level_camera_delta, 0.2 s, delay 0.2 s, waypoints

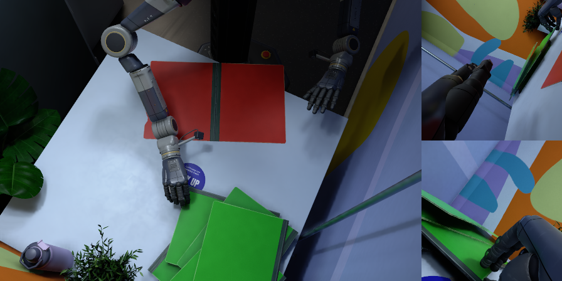R -77 1308 268, 17 69 -71, 16 -73 -67, 11, tips 15 27 124, 21 51 125, 4 55 126, -13 47 122, -28 49 109. L 370 1286 565, -9 62 -78, 53 69 49, 29, tips 55 -104 74, 26 -143 97, 4 -153 102, -18 -145 97, -40 -123 85. Camera 2089, 0 94 34, 100 0 0

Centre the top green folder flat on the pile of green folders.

R497503502501499500489t500505499i499495499m501495497r500501500l500501500 L501500500500500500500t500500500i500500501m500500500r501500500l499501500
